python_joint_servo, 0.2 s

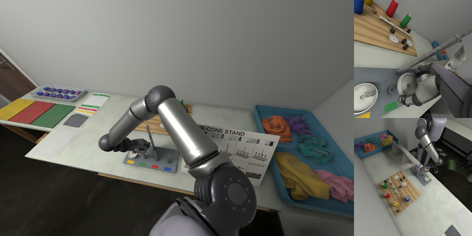R joints 107 17 43 93 101 86 -9, 455 -133 118, 0 0 -100, -27 -96 0, 53, tips 12 7 105, 20 72 105, 5 73 105, -8 36 47. Torso joints 825. Base. Head -45 49. Camera 106 -57 715, 46 -47 -75, -71 -70 0
arm.servo_j([1.867, 0.299, 0.755, 1.623, 1.767, 1.498, -0.164])
arm.gripper.move(0.053)
arm.move_thumb(0.012, 0.007, 0.105)
arm.move_index(0.020, 0.072, 0.105)
arm.move_middle(0.005, 0.073, 0.105)
arm.move_ring(-0.008, 0.036, 0.047)
torso.move(0.825)
base.move(0.000, 0.000, 0.000)
head.move(-0.791, 0.849)

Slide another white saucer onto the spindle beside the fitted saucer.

arm.servo_j([1.841, 0.291, 0.747, 1.607, 1.756, 1.482, -0.160])
arm.gripper.move(0.038)
arm.move_thumb(0.012, 0.018, 0.104)
arm.move_index(0.020, 0.067, 0.105)
arm.move_middle(0.005, 0.067, 0.105)
arm.move_ring(-0.008, 0.037, 0.047)
